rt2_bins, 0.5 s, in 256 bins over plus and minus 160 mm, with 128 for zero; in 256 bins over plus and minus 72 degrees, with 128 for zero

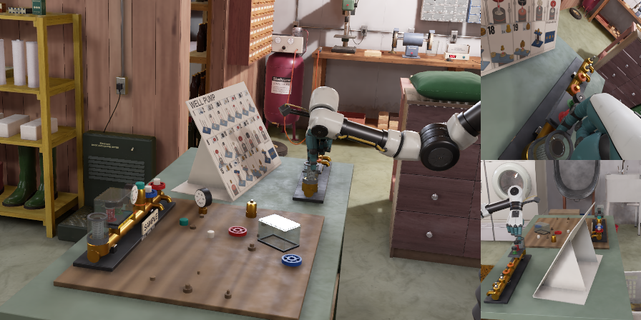R 469 -513 988, 1 1 -100, -18 -98 -1, 20, tips 9 23 124, 17 71 125, 7 45 62, -10 43 56, -22 42 51. Base. Camera 852 1140 1482, -10 -95 -28, -99 9 4

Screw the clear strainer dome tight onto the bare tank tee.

0 127 128 128 128 127 153 238 130 128 128 128 128 128 128 128 128 128 128 128 128 128 128 128 128 128
